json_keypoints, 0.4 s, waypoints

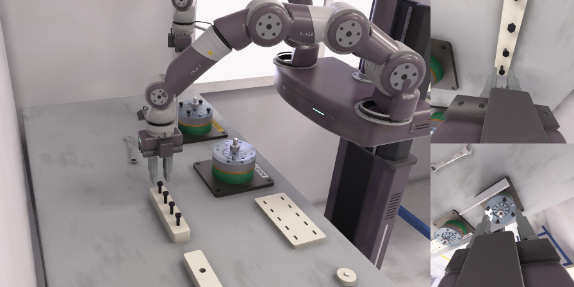R 348 -379 1053, 0 0 -100, -33 -94 0, 56. L 544 1 929, 1 1 -100, 100 -1 1, 24. Base. Camera 829 889 1527, -38 -79 -47, -91 41 6
{"right": {"points": [347.8, -379.3, 1173.1, 360.5, -343.6, 1053.1, 335.2, -415.2, 1053.1]}, "left": {"points": [542.7, -0.3, 1048.7, 565.7, 0.4, 928.8, 521.3, 0.7, 928.5]}, "base": [0.0, 0.0, 0.000]}

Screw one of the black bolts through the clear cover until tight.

{"right": {"points": [347.7, -378.7, 1173.2, 360.2, -343.0, 1053.2, 335.7, -414.9, 1053.3]}, "left": {"points": [542.7, -4.7, 1036.7, 565.9, -4.1, 916.8, 521.5, -3.7, 916.5]}}
